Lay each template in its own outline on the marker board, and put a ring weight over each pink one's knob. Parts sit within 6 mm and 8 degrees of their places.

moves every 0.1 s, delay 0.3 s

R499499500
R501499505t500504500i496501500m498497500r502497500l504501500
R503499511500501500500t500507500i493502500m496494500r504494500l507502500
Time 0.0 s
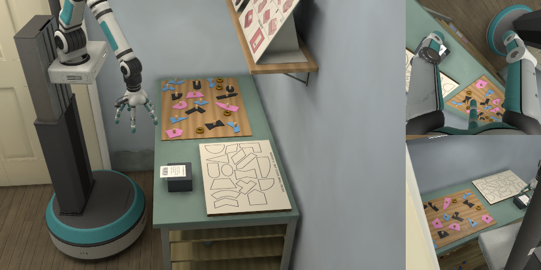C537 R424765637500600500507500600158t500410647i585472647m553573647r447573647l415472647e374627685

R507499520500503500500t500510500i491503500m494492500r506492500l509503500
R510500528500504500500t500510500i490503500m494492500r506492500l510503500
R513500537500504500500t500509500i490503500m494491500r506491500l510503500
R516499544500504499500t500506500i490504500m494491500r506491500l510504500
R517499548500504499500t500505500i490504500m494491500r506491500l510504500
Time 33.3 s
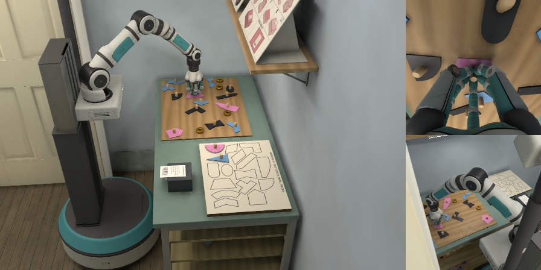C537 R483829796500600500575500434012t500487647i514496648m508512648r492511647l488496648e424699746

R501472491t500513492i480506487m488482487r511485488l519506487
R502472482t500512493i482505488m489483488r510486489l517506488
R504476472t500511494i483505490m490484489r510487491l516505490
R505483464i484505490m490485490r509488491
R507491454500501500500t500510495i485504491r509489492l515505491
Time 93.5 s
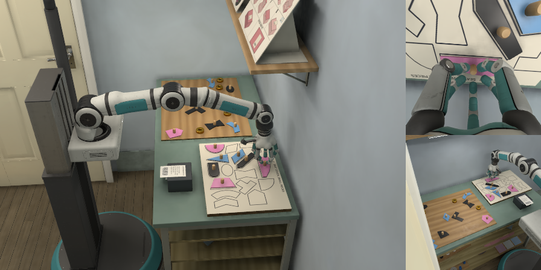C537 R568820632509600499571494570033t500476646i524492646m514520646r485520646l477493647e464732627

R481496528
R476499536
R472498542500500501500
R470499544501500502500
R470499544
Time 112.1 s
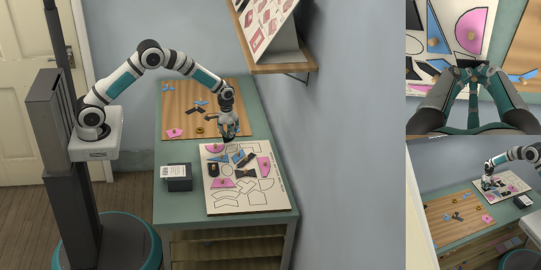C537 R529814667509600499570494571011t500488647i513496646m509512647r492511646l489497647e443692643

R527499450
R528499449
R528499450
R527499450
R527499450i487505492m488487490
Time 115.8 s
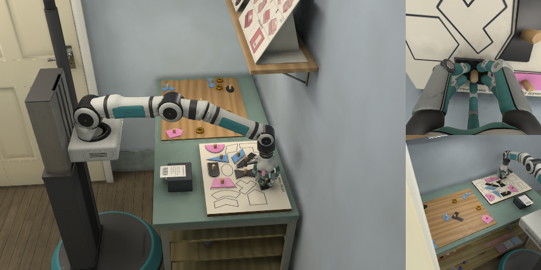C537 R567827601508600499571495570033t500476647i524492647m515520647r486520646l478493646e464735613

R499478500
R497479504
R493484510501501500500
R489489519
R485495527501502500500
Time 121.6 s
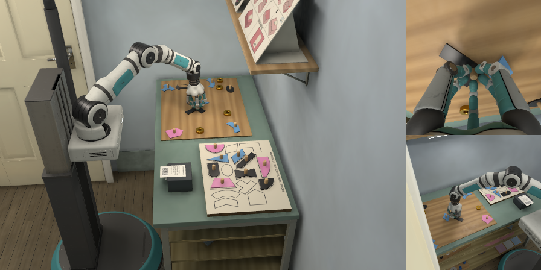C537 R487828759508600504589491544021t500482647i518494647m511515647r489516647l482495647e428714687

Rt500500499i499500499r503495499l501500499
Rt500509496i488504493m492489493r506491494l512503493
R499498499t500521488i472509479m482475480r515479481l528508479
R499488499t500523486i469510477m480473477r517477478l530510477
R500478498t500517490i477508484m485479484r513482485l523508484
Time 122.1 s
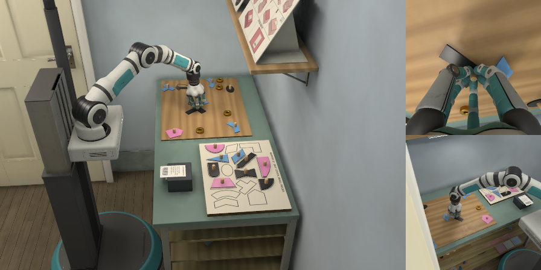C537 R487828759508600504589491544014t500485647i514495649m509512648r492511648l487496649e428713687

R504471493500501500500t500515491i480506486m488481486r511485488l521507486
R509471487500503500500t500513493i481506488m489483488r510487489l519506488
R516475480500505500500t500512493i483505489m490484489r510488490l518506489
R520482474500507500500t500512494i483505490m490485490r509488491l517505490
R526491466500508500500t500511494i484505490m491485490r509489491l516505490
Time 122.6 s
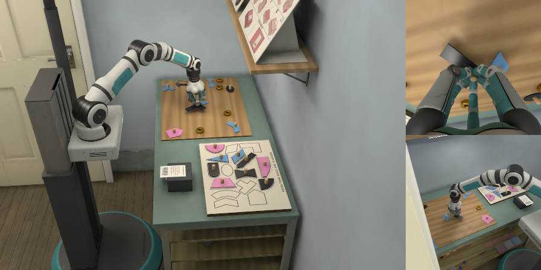C537 R488821758508600504589491544010t500487647i513496647m507511647r492510646l488496647e427709685

R531496461500508500500r509489492
R533499458499508501500
R533498459499508500500
R533498459500508500500
R533498459500508500500
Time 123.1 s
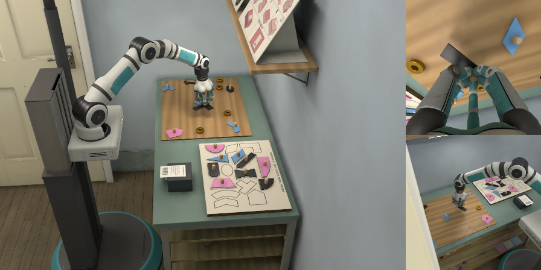C537 R501814743508600503594491532011t500487647i513496647m507511647r492510646l488496647e432703677

R533499459500508499500
R533499459500508499500t500512493i483505489r509488491l517506489
R533499458500508500500
R533499458500508500500
R533499459499508500500i482505489m490484489r510487490l518506488
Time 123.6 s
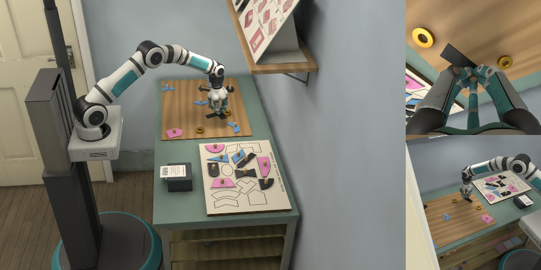C537 R519814721508600502598492518011t500487647i513496647m507511647r492511646l488496647e440704667

R533498459499508499500t500513493m490483489
R533499459500509499500l519506488
R533498459500509499500i481505488
R533499459500508500500t500513492m490482488r511486489l519506487
R532499459500508500500
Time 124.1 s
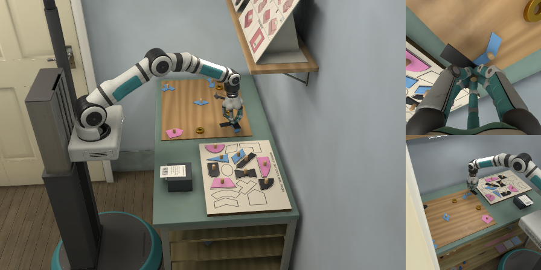C537 R538814699508600500600492503010t500487647i513496647m507511647r492511646l488496647e449709658

R528502464500508499500
R523506471500507499500
R517511478500505499500
R512514484500504499500
R505515492
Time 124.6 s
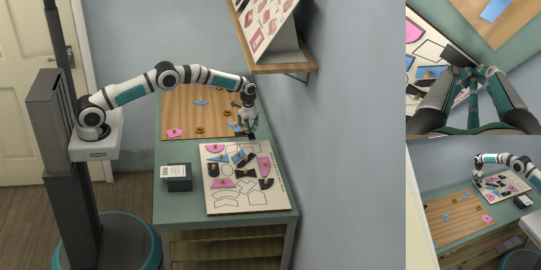C537 R555814678508600499599492487010t500487647i513496647m508511648r493511646l488496647e457720649

R501514496i480505487m489482488
R499507499
hold
hold
R499499499
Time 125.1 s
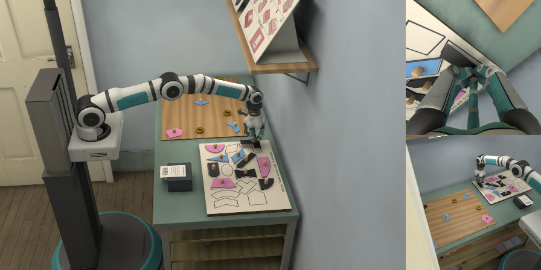C537 R561822672509600498598491482010t500487647i513496647m508511648r493511646l488496647e461730646

hold
hold
hold
hold
hold
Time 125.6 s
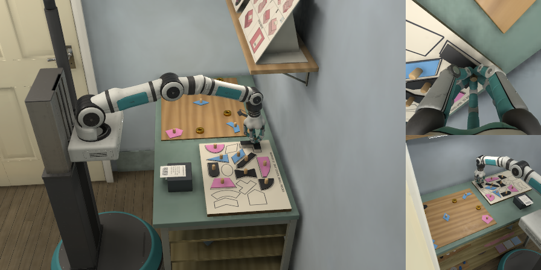C537 R561823672509600498598491482010t500487647i513496647m508511648r493511646l488496647e461731646

R498505498500499500500
R497510498500498501500t500510495i485504491m492486491r508489492l515504491
R497510498t500503498i495502497m497495497r503496497l505502497
R498505499t500499500i501500500m500501500r500501500l499500500
Rr500501500
R499500499t500499500m501500500r500501500
R499500499i501500500m501500500l500500499
Rt500497499i503499499m502502499r498502499l498499499
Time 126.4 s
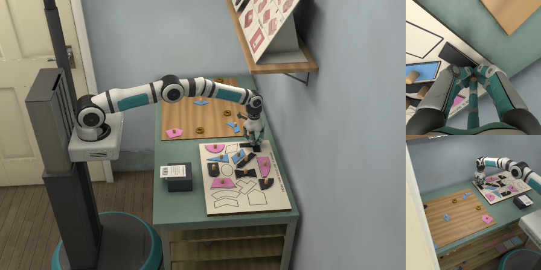C537 R561826671508600498598492483012t500486647i514496647m508512648r492511647l487496647e461733646

Rt500493499i507497499m505506498r496505499l493497499
Rt500490499i509497499m506508498r493508499l489496499
Rt500493500i507498500r495506500l492497500
R499497499m502504501r497504501
R499490499m501501501
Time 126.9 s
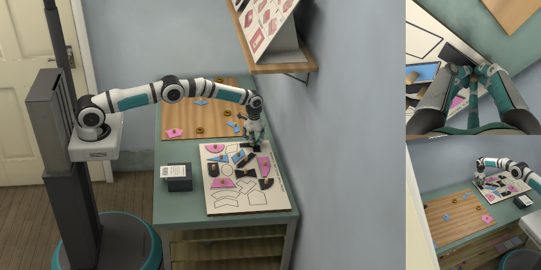C537 R561827671508600498598492483019t500482646i517495647m510514647r490514646l484495646e461734646

R499482499
R498478499
R497478500
R494481505
R490485513
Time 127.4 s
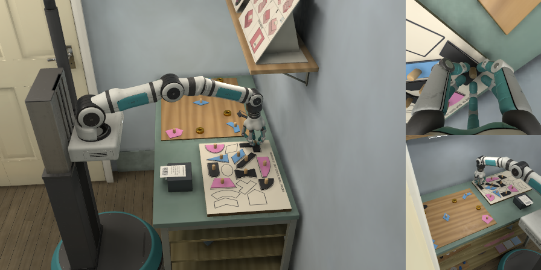C537 R561823671508600498598492483034t500475646i524493647m515520647r485520647l477493646e461731646

R484492522501500500500
R479497529
R474499537
R470499544501500500500
R468498547
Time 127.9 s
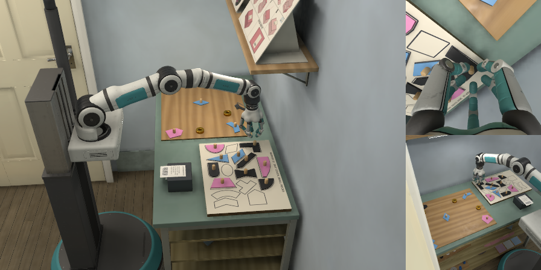C537 R557815677508600499598492483034t500475646i524493647m515520647r485520647l477493646e458723648

R468498547
R468499547501499501500
R468499547502499501500
R468499547
R468498547
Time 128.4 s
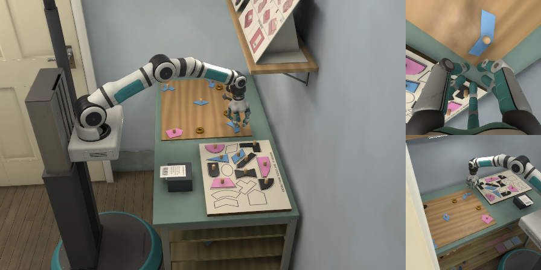C537 R542815700508600500598492483034t500475646i524493647m515520647r485520647l477493646e451714659

R467498547501500500500
R468498547502500500500
R468499547
R468499546502500501500
R468499547
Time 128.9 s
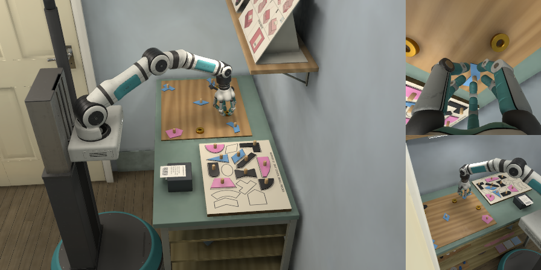C537 R525815726508600502598493484034t500475646i524493647m515520647r485520647l477493646e443712670

R468499547
R468499547501500500500
R469498545
R472498539502500501500
R477499533
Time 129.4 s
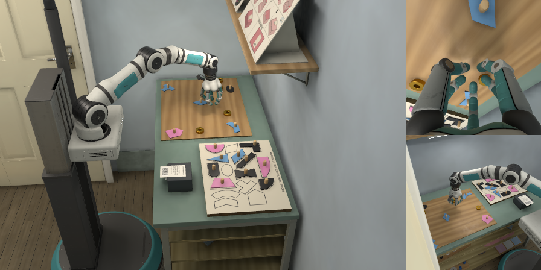C537 R508815752507600504598494484034t500475646i524493647m515520647r485520647l477492646e436717682

R483501524
R487502517
R493501508
hold
hold
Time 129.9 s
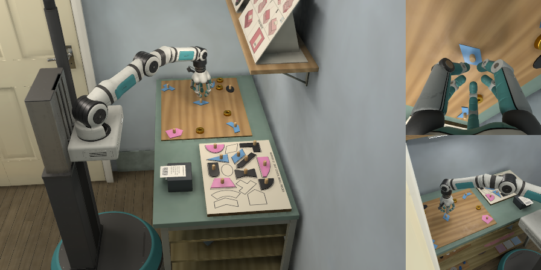C537 R495815773506600505598495483034t500475646i524493647m515520647r485520647l477492646e430727691

hold
hold
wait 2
R499508498
R499517498t500501500i498500500m498498500r501499500l501500500
R499524498t500504500i495501500m497496500r503496500l504501500
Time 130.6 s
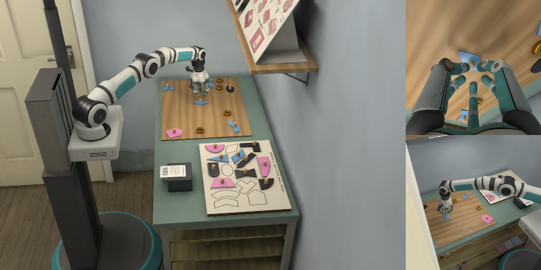C537 R493816775506600505598495483034t500475646i524493647m515520647r485520647l477492646e429729692

R499523499m497496500
R499518499t500504501i495502500m497495500r503496500l504501501
R499510499t500504501i495502500m496495500r503496500l504501501
R499504498t500505500i495502500m496495500r503496500l505502500
Rt500506500i495502500m496495500r503495500l506502500
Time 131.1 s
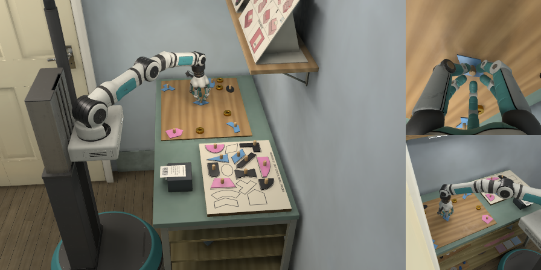C537 R493825775506600505598495483028t500478646i520493647m513517647r487518647l479493646e430735693

Rt500506499i494502499m496495499r503495499l506502499
Rt500505500i494502500m496495500r504495500l506502500
Rt500501499i498500499m499498499r501499499l502501499
Rt500513492i482505488m488483487r511485488l519506488
R498498499t500525482i468510472m480471470r520473472l533511472
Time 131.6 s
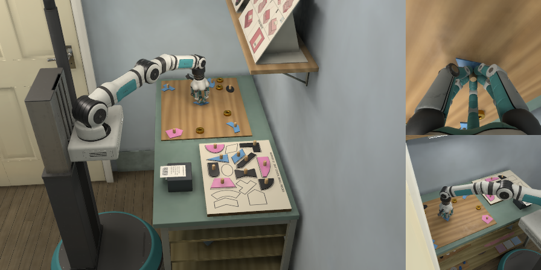C537 R493829775506600505598495483014t500485647i514496647m508511648r491512647l485495647e430737693

R498488499t500526481i467511471m479470469r521472471l534511470
R499477497t500522485i472509477m482475475r517477478l530510476
R501471491501498500500t500519488i475508481m484478480r515479482l526509480
R504471483500496500500t500517490i477507484m485479483r514481485l524508483
R508475475500493500500t500516491i479507486m486481484r513483486l522507485
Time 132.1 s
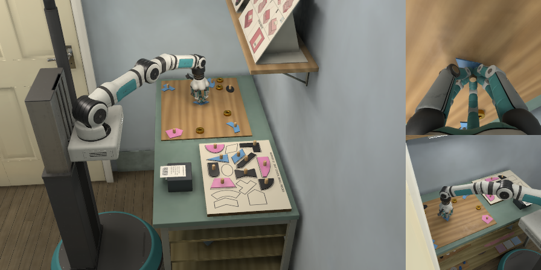C537 R493827775506600505598495483009t500487646i512496646m507509646r493510646l487496646e430736693

R510482467500491500500t500515491i480507486m487482485r512484487l521507485
R513490457500489500500t500514491i481506487l520506486
R515496451499489500500t500514492m488483486r511485488l520506487
R517499448499489500500i482506488m488483487r511485489l519506487
R517499448499489500500t500513492
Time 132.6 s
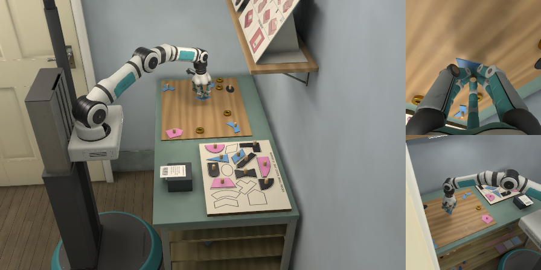C537 R497814765506600507600495493010t500486646i512496646m507510647r492510646l487496647e431718687

R517499448500489500500
R517499448500489500500i483506489m489484488l519506488
R517498448499489500500t500513493r510486489
R517498449499489500500
R517499449500489500500l518506488
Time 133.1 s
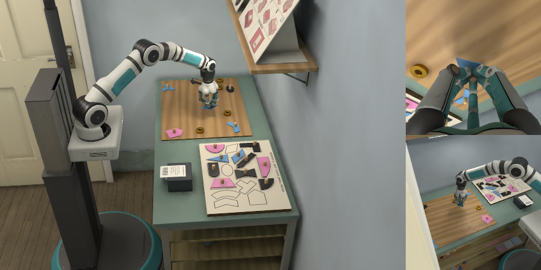C537 R506814739505600507599495514010t500486646i512496646m507510647r492510646l487496647e435704674

R516499448500489500500
R516499448500489500500
R517499448500489500500
R517499448499489500500
R517498449499489500500
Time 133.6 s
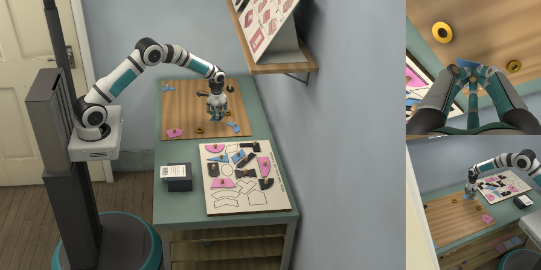C537 R515814711503600508594495534010t500486647i512496646m507510647r492510646l487496647e440697661

R517498449500489500500
R517500449500489500500
R514503455500489500500
R512506463500490500500
R509510473500492499500
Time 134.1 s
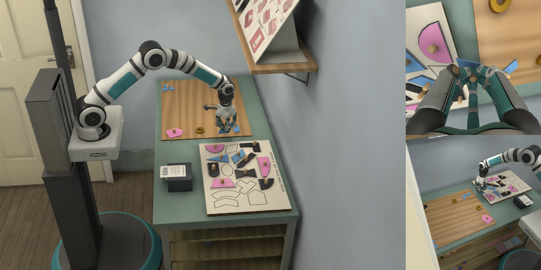C537 R525814684501600508585495553010t500486646i512496646m507510647r492510646l487496647e444695648

R505515480500495499500
R502516489500497500500
R501513496
R499508500
Rt500513492r510487490
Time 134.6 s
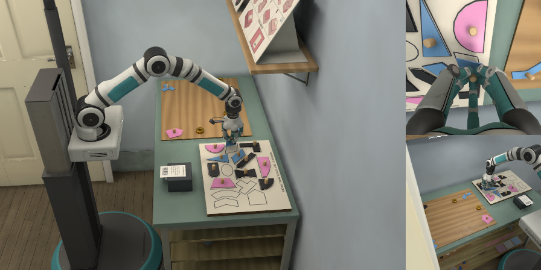C537 R531819666500600509575494566010t500486647i512496646m507510647r492510646l487496647e449699640

hold
hold
hold
hold
hold
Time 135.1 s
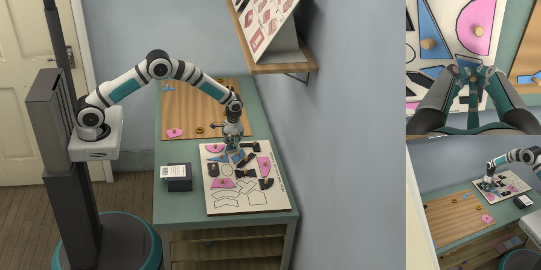C537 R531823665499600509575495566010t500486646i512496646m507510647r492510646l487496647e451701640

R500504499
R500510499t500510494i487504492m492488491r508490493l514504491
R499510499500499500500t500503499i495501498m497496498r503496498l505501498
R499505499t500499500i501500500m500501500r500501500l499500500
hold
Rt500499499m500500499r499501499
Ri500500499m500500499l499500499
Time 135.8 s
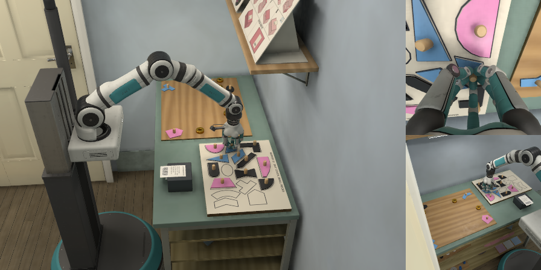C537 R531826665499600509574495567011t500486647i513496647m507511647r492511646l486495647e452703640

Rt500497499i502499499m502502499r498502499l497499499
Rt500493500i507497499m505507499r496506500l493498499
Rt500491501i510496500m507509500r495507501l491497500
R499499499t500494501i508497501m505507500l494498501
hold
R499493499m501501500
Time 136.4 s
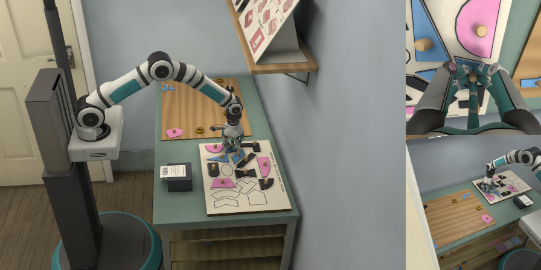C537 R532827665499600509574495567022t500480646i517494646m510515646r489515646l481494646e452703641

R499485499
R499478499
R499477499
R500479504
R501485510499499499500
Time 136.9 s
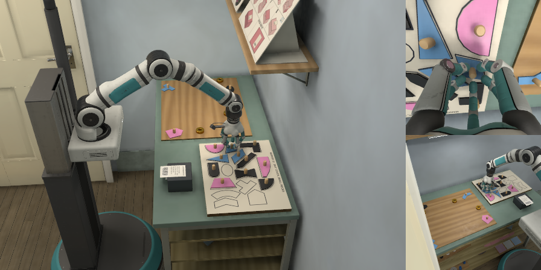C537 R531823665500600509574494567033t500476647i523492647m514520646r486519647l477492647e451702640

R503491518499497499500
R504495525499496499500
R505498534498496500500
R505499541498495499500
R506500544498495499500
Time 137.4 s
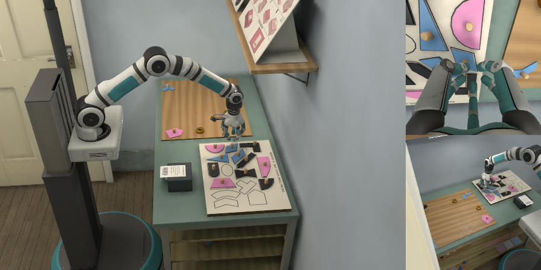C537 R533815671500600508572495569033t500476647i523492647m514520646r486519647l477492647e449698642

R506499544498495499500
R506499544498495499500
R506499545499495499500
R506499541499495499500
R505499534498496499500
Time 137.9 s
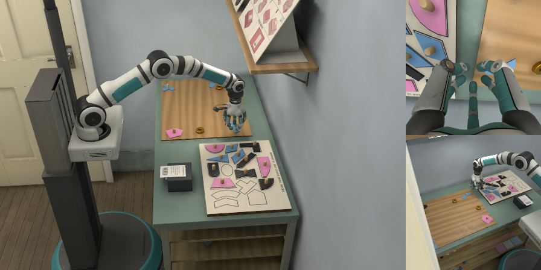C537 R536815694501600503565497576033t500476647i523492647m514520646r486519647l477492647e450708653

R503500525499497499500
R502502518499497499500
R501502509
R499501503
R499499499501500500500
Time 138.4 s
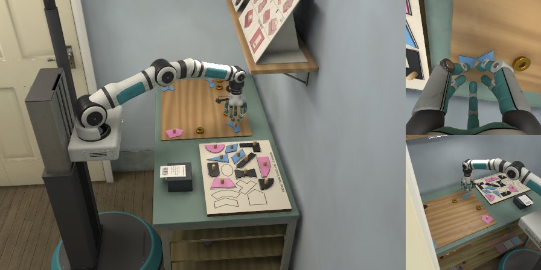C537 R539815712502600500560499580033t500476647i523492647m514520646r486519647l477492647e452723664

hold
hold
hold
hold
R499498499
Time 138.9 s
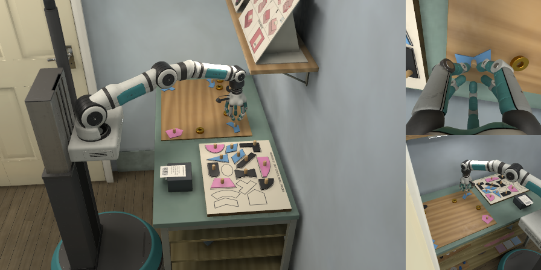C537 R539816714502600500559499581033t500476647i523492647m514520646r486519647l477492647e452727665

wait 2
R499505500
R499511500
R498517499
R499518499t500502500i498501500m499499500r501498500l502501500
R499518499t500506500i495502500m498496500r503496500l505502500
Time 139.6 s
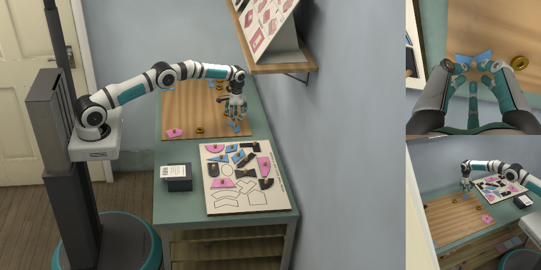C537 R540817714502600500559499581033t500476647i523492647m514520646r486519647l477492647e452728665

R499515499l505502500
R499510499t500506500i495502500m497496500r504496500l506502500
R499506499t500506500i495502500m497496500r504496500l506502500
R498502499t500506500i495502500m497496500r503495500l506502500
Rt500506499i495502499m497496500r503495499l506502499
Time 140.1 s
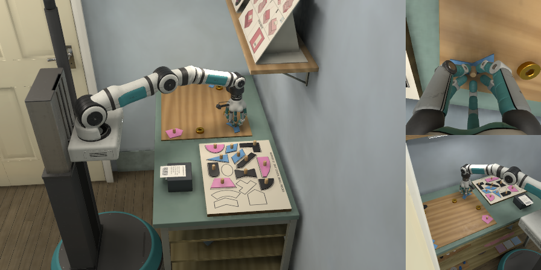C537 R540827715502600500559499581026t500480647i520493647m513518646r488517647l480494647e453734666

Rt500506499i494502499m497496500r503495499l506502499
Rt500501500i497501500m498498500r501499500l506502500
Rt500507496i491503494m494492494r506491494l510503494
Rt500519487i474508481m484478481r517477480l526508480
Rt500530476i462512464m476468464r524467463l538512462
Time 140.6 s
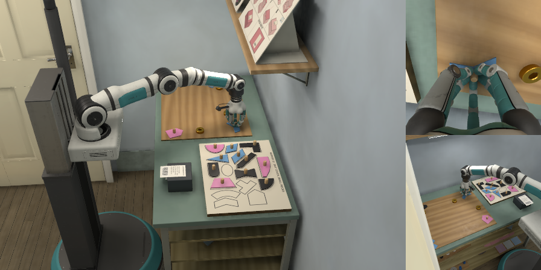C537 R539829715502600500559499581014t500487647i515496647m510513647r491512647l487496647e453735666

Rt500531474i460513460m475466461r525465459l540512458
R499493499t500526480i465511469m478470469r522470468l534511468
R499483499t500521486i471510477m482474477r519474476l529509476
R498475494500498500500t500518488i474509481m484477481r517477480l526508480
R497471487500496500500t500516489i477508483m485479483r516479482l523507482
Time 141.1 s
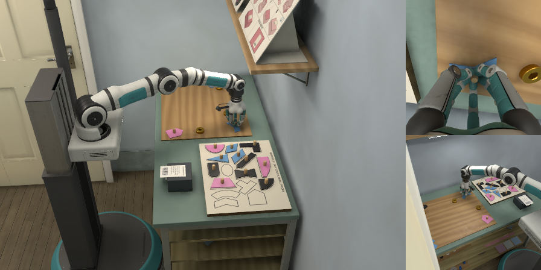C537 R539829715502600500559499581010t500490645i512496645m509512646r492510646l490497646e453735666

R496474478500494500500t500515490i478508485m486481485r514481484l521507484
R495479469500491500500t500514491i480507486m487482486r514482486l520506486
R494487460500489500500t500514492i481507487m488483487r513483487l519506487
R493494451500488500500t500513492i482507488m488484488r513484487l518506487
R492498446500487501500m489484488
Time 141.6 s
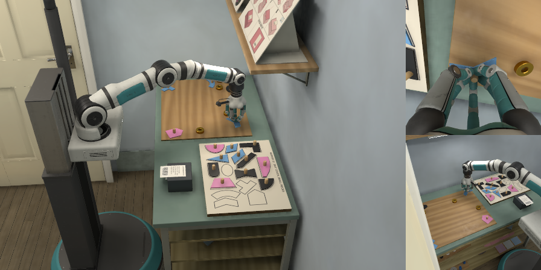C537 R539818710502600500554499584010t500489646i513496646m509512646r492511646l489497646e452723663

R492498444500487501500t500513493i483507489r512485488l518506488
R492499445500488500500t500512493m489485489l517506488
R492499445499488500500i483506489
R492499445499488500500l517506489
R492499445500487500500
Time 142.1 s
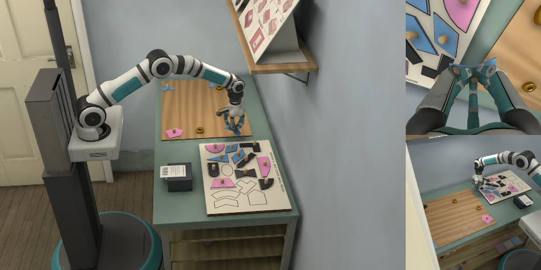C537 R536814684501600501534499594011t500488646i513496646m509512646r492511646l489497646e450705651

R491499445500487500500m490485489
R492498444499488500500
R492498444499488500500
R492499445500488500500
R492499445500487500500
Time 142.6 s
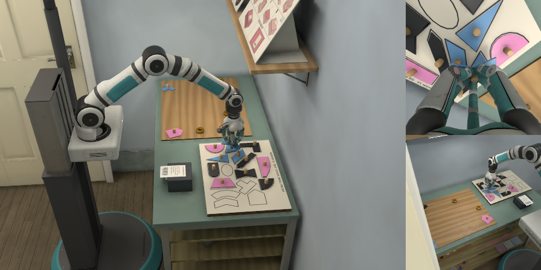C537 R532815655501600501511498599011t500488646i513496646m509512646r492511646l489497646e447695637

R492499445500487500500
R492499445499488500500
R491499445499488500500
R491499445500487500500
R492499445500487500500i484507489r512486489l517505489
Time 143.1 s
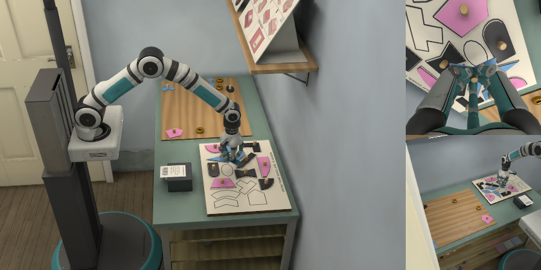C537 R528814626501600502488498599011t500488646i513496646m509512646r492511646l489497646e445690623

R492499445500488500500
R492499445499488500500
R493499450499488500500
R494500457500488500500
R494502466500490500500
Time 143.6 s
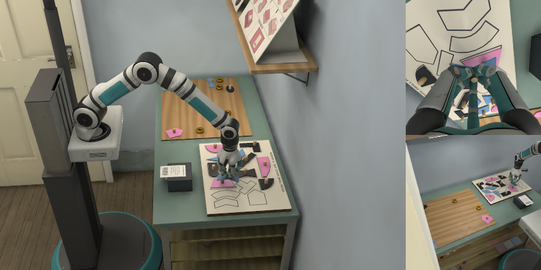C537 R524815596501600502465498594011t500488646i513496646m509512646r492511646l489497646e443690610

R496504475500492500500
R497507485499495500500
R498512494
R499514500
R500514501500500499500
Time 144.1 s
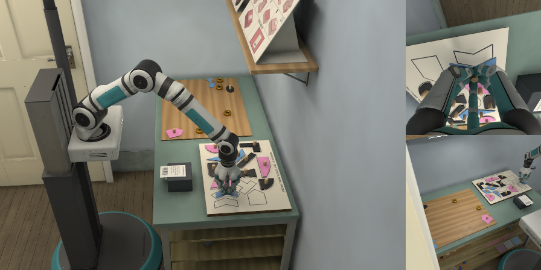C537 R521816575500600502448498585011t500488646i513496646m509512646r492511646l489497646e443692600

R499510500
hold
hold
hold
hold
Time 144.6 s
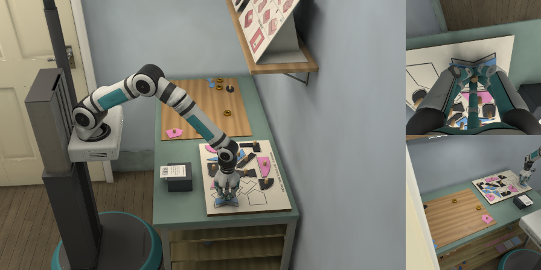C537 R521823573501600502446499584011t500488646i513496646m509512646r492511646l489497646e445696598

R499499501
R499499502
hold
hold
hold
R499506500
